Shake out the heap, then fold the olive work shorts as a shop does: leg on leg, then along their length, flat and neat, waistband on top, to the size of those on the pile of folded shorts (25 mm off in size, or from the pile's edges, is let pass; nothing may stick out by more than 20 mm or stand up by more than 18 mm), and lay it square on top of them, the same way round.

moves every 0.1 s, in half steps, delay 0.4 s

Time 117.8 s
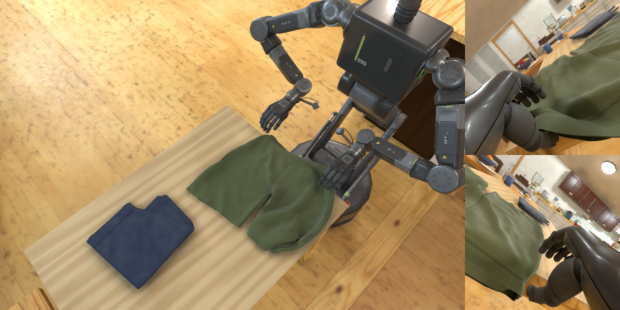C557 R537792469458582461441443444055t515512624i521582625m504582625r488583621l472584609e530732558 L587793405458582461559557557055t515489624i521419625m504418625r487418621l472416609e672743382

B496500500
B495500500
B495500500
B495500500
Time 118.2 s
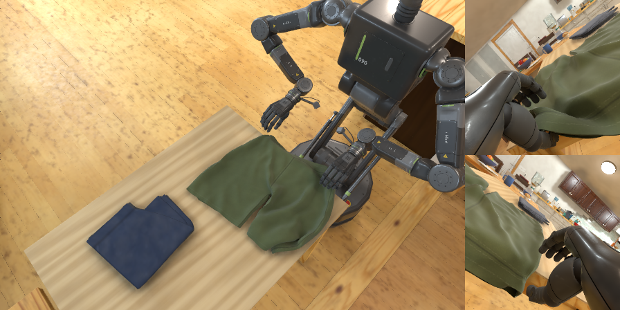C557 R539792470458582461441442444055t515512624i521582625m504582625r488583621l472584609e531732559 L588793406458582460559557557055t515489624i521419625m504418625r487418621l472416609e673743383

B495500500
B494500500
B494500500
B494500501
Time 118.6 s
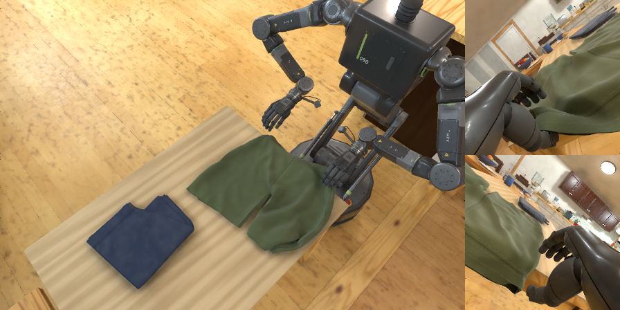C557 R540792471458582461441442444055t515512624i521582625m504582625r488583621l472584609e532732561 L590793407458582460559557557055t515489624i521419625m504418625r487418621l472416609e675743384

B495500501
B495500500
B494500499
B494500500
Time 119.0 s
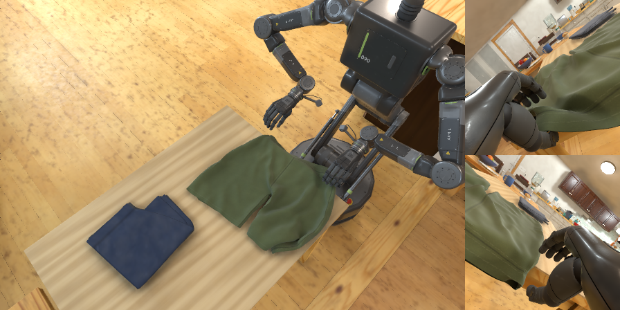C557 R542792473458582460441442444055t515512624i521582625m504582625r488583621l472584609e534732562 L592793409458582460559557557055t515489624i521419625m504418625r487418621l472416609e677743386

B494500500
B495500500
B495500500
B495500500
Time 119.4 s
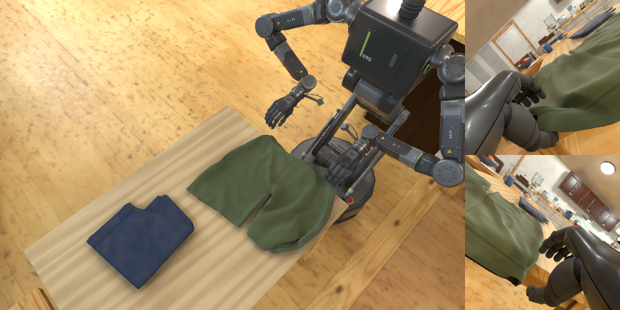C557 R543792474458582461441443444055t515512624i521582625m504582625r488583621l472584609e536732564 L593793410458582461559557557055t515489624i521419625m504418625r487418621l472416609e678743388

B494500500
B495500500
B495500501
B495500500
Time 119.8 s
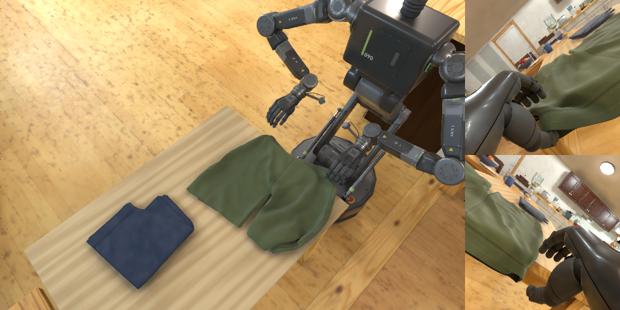C557 R545792476458582460441442444055t515512624i521582625m504582625r488583621l472584609e537732566 L595793412458582460559557557055t515489624i521419625m504418625r487418621l472416609e680743389

B495500500
B496500500
B496500500
B497500500
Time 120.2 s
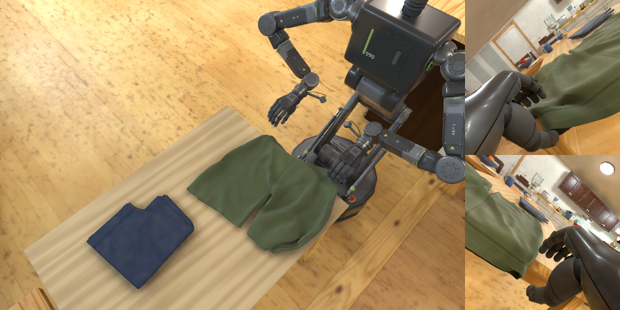C557 R547792477458582460441442444055t515512624i521582625m504582625r488583621l472584609e539732567 L596793413458582460559557557055t515489624i521419625m504418625r487418621l472416609e682743391

B497500500
B497500500
B497500500
hold
